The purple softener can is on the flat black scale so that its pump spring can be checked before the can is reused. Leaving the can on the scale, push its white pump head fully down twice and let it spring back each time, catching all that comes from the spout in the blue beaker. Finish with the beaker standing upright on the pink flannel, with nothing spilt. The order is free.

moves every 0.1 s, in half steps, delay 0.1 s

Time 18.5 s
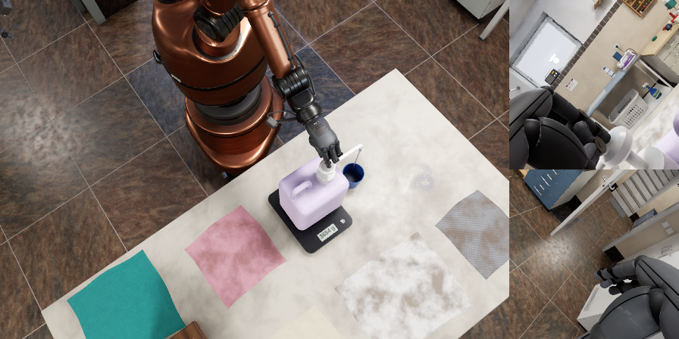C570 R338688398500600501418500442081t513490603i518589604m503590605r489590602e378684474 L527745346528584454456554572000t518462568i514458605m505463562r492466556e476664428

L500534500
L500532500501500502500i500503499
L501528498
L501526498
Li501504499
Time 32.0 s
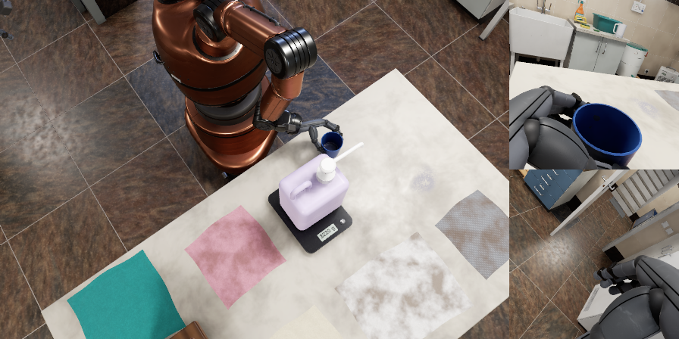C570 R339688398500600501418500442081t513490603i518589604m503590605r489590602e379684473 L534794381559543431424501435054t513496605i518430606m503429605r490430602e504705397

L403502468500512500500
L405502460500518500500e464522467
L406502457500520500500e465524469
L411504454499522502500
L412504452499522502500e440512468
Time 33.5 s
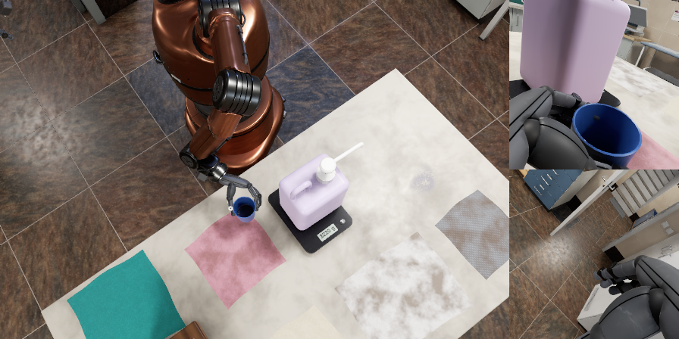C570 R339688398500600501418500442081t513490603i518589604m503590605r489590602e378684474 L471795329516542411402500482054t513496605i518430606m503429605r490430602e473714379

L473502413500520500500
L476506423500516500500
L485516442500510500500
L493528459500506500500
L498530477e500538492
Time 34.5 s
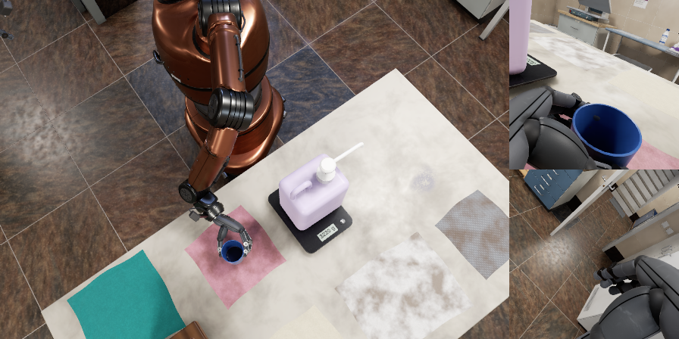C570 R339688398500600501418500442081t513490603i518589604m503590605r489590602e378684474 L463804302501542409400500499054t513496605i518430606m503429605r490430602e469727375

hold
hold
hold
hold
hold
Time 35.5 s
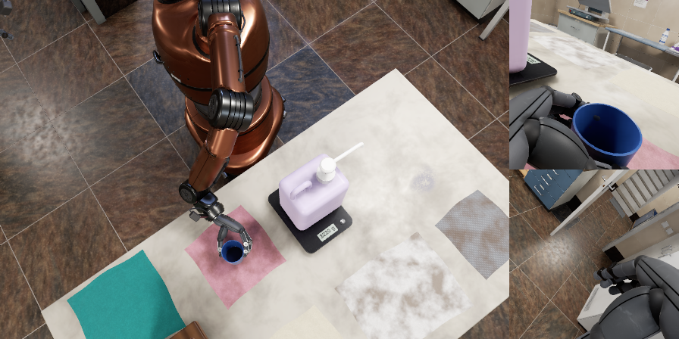C570 R339688398500600501418500442081t513490603i518589604m503590605r489590602e378684474 L463805302501542409400500499054t513496605i518430606m504429605r490430602e469728375

hold
hold
hold
hold
hold
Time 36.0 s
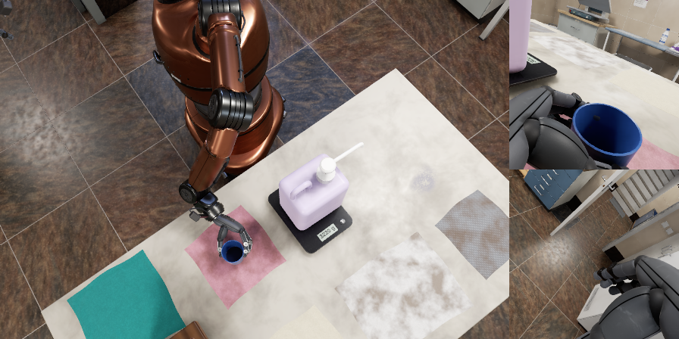C570 R339688398500600501418500442081t513490603i518589604m503590605r489590602e378684474 L463805302501542409400500499054t513496605i518430606m504429605r490430602e469728375

hold
hold
hold
hold
hold
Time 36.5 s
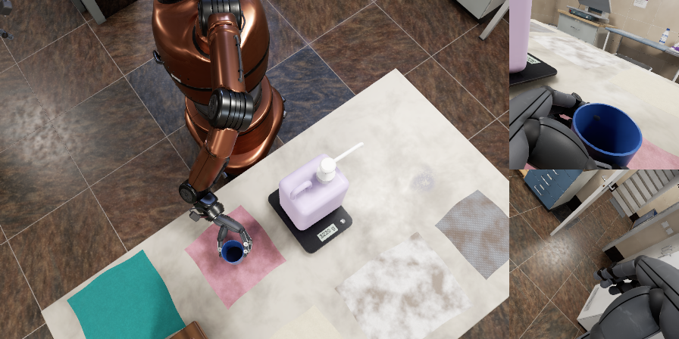C570 R339688398500600501418500442081t513490603i518589604m503590605r489590602e378684474 L463805302501542409400500499054t513496605i518430606m504429605r490430602e469728375

hold
hold
Lt500493500i499504500m500502500r500501500
Lt500499500i500501500m500501500r500501500
Lt500502500i500498500m500498500r500498500
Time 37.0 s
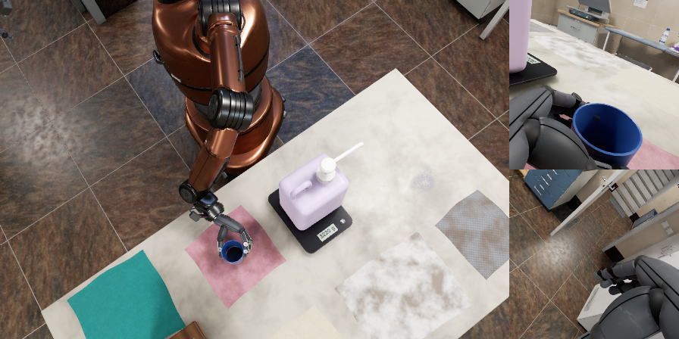C570 R339688398500600501418500442081t513490603i518589604m503590605r489590602e378684474 L463805302501542409400500499054t513496605i518430606m504429605r490430602e469728375

Lt499504500i500496500m500496500r500496500
Lt499507500i500489500m500490500r500488500
Lt499513499i500483499m500483500r500484500
Lm500486500
Lr500492500
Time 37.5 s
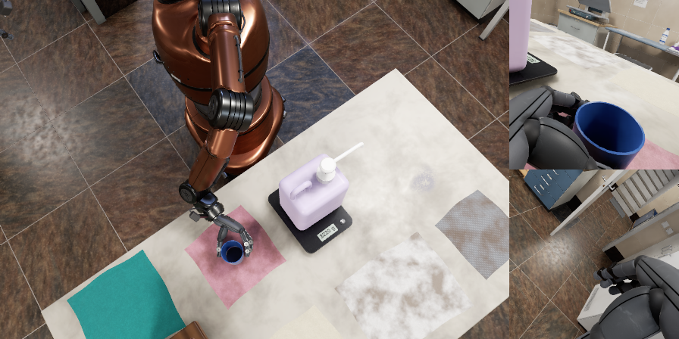C570 R339688398500600501418500442081t513490603i518589604m503590605r489590602e378684474 L463805302501542409400500499073t513504605i518418606m504418606r490419603e469728375

Lr500496500
hold
hold
hold
hold
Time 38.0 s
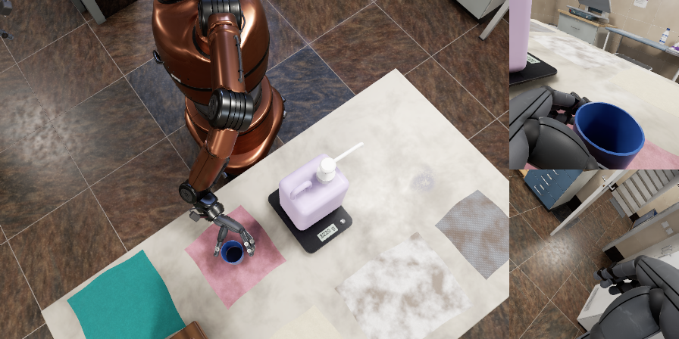C570 R339688398500600501418500442081t513490603i518589604m503590605r489590602e378684474 L463805302501542409400500499081t512511603i518411604m504410605r490410602e469728375

hold
L501498504
L501494511
L500490523
L499482539
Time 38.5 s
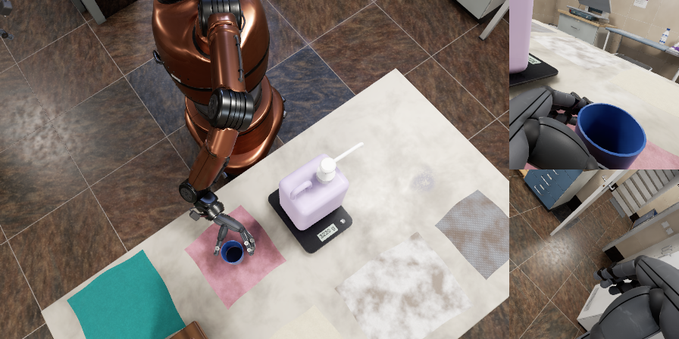C570 R339688398500600501418500442081t513490603i518589604m503590605r489590602e378684474 L463804303501542409400500499081t512511603i518411604m504410605r490410602e469727375

L500474552
L500470558
L501466563
L500460566
L500458566
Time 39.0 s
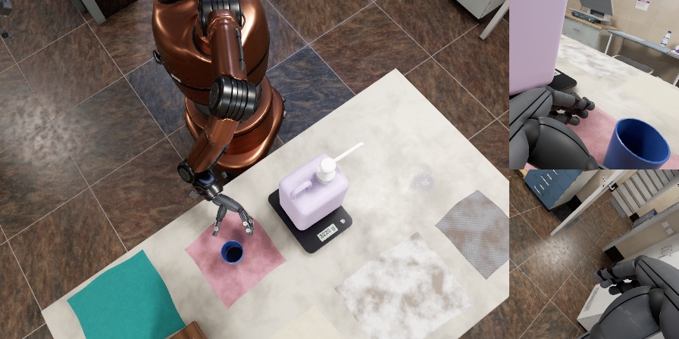C570 R339688398500600501418500442081t513490603i518589604m503590605r489590602e378684474 L463797317501542409400500499081t512511603i518411604m504410605r490410602e471717378

L500460558
L499468546
L500478529500500500500
L499488516
hold
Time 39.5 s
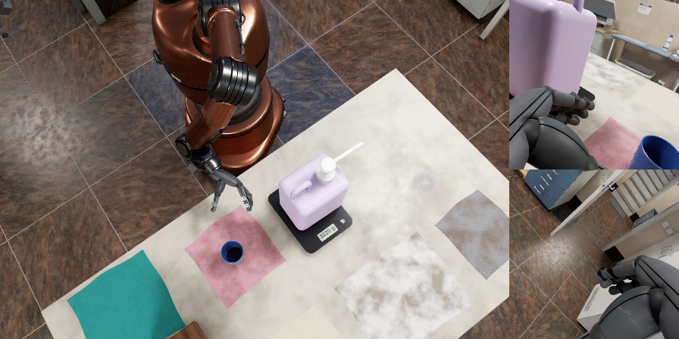C570 R339688398500600501418500442081t513490603i518589604m503590605r489590602e378684474 L463788332501542409400500499081t512511603i518411604m504410605r490410602e472706382

hold
hold
hold
hold
hold
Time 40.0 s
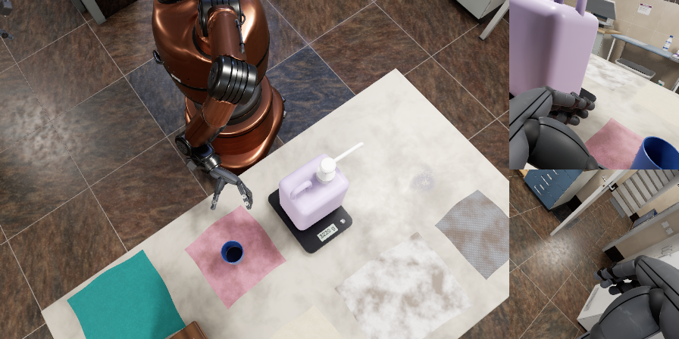C570 R339688398500600501418500442081t513490603i518589604m503590605r489590602e378684474 L463787332501542409400500499081t512511603i518411604m504410605r490410602e472706382

hold
hold
hold
hold
hold
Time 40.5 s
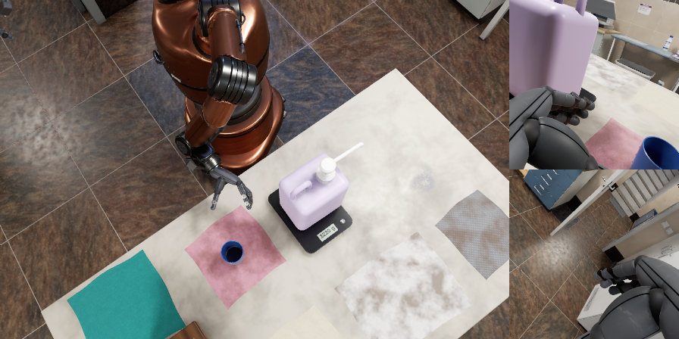C570 R339688398500600501418500442081t513490603i518589604m503590605r489590602e378684474 L463787332501542409400500499081t512511603i518411604m504410605r490410602e472706382

hold
hold
hold
hold
hold
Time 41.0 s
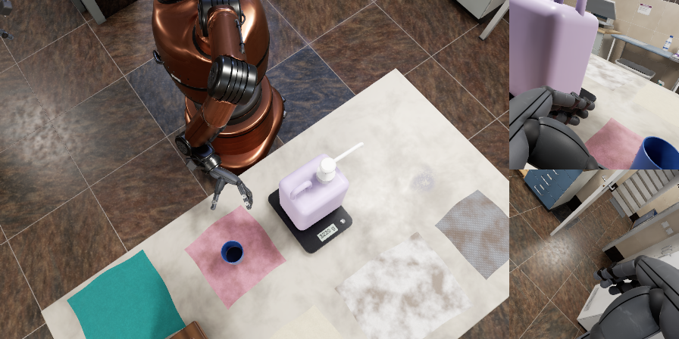C570 R339688398500600501418500442081t513490603i518589604m503590605r489590602e378684474 L463788332501542409400500499081t512511603i518411604m504410605r490410602e472706382

hold
hold
hold
hold
hold
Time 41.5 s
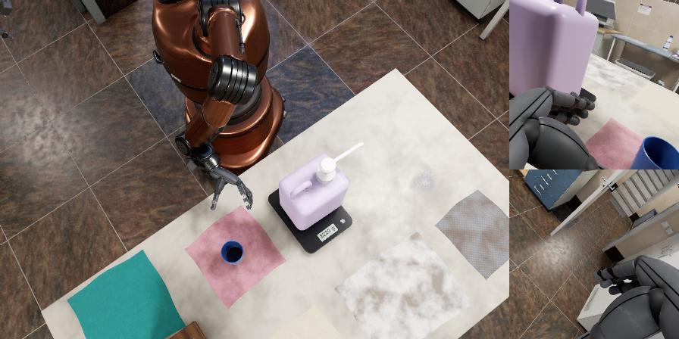C570 R339688398500600501418500442081t513490603i518589604m503590605r489590602e378684474 L463787332501542409400500499081t512511603i518411604m504410605r490410602e472706382

done
